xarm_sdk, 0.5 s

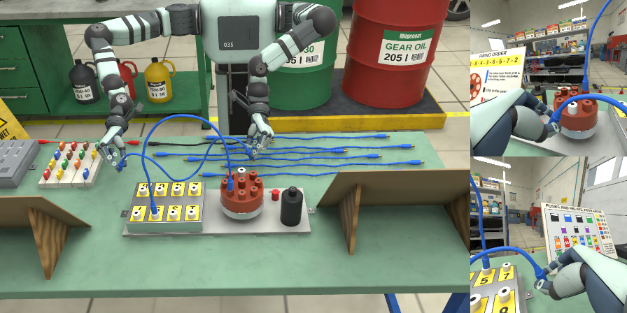R 663 -340 121, 63 43 -64, 70 -68 22, 4, tips 13 27 105, 13 50 106, 6 38 53, -8 36 47. L 631 25 130, 55 -46 -69, -75 -64 -17, 3, tips 11 -30 104, 13 -52 105, 5 -38 52, -9 -37 47. Base. Camera 1554 -1 856, -78 -1 -63, 0 100 -2
right.set_servo_cartesian([662.5, -340.1, 120.6, 160.8, -46.9, 59.9])
right.set_gripper_position(43)
right.move_thumb(12.7, 27.2, 104.5)
right.move_index(13.0, 49.5, 106.0)
right.move_middle(5.5, 38.1, 52.9)
right.move_ring(-8.2, 35.9, 46.9)
left.set_servo_cartesian([631.1, 25.3, 130.2, -166.0, -44.4, -59.4])
left.set_gripper_position(28)
left.move_thumb(10.5, -29.6, 104.2)
left.move_index(12.9, -51.7, 105.4)
left.move_middle(5.1, -37.8, 52.5)
left.move_ring(-8.7, -36.6, 46.8)
base.move(0.0, 0.0, 0.0)

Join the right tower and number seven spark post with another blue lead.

right.set_servo_cartesian([753.9, -301.0, 117.2, 176.0, -57.6, 35.0])
right.set_gripper_position(0)
right.move_thumb(15.7, 44.2, 98.5)
right.move_index(16.0, 32.5, 99.0)
right.move_ring(-8.2, 36.0, 46.8)
left.set_servo_cartesian([695.9, -37.7, 174.6, -177.6, -56.0, -36.4])
left.set_gripper_position(0)
left.move_thumb(15.3, -40.6, 101.2)
left.move_index(14.4, -40.6, 101.6)
left.move_middle(5.1, -37.9, 52.5)
left.move_ring(-8.6, -35.8, 47.2)
base.move(0.2, 0.0, 0.0)
